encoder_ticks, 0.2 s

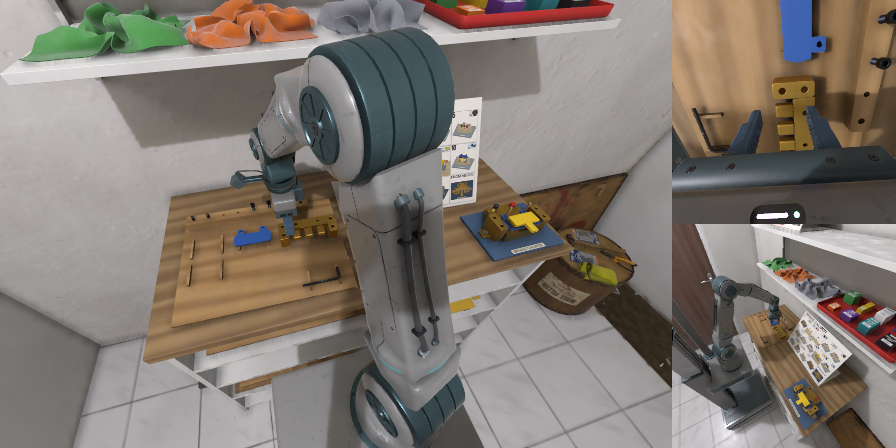R joints -20 17 -4 113 1 51 -74, 482 122 89, 0 0 -100, 100 -2 0, 52. Torso joints 461. Base. Head -15 49. Camera -1 130 610, 64 -17 -75, -26 -96 0
1824,2237,2003,3330,2061,2627,1211,52,461,0,0,2048,1875,2601

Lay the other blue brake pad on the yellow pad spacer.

1776,2289,2022,3272,2058,2630,1280,52,461,0,0,2048,1876,2601
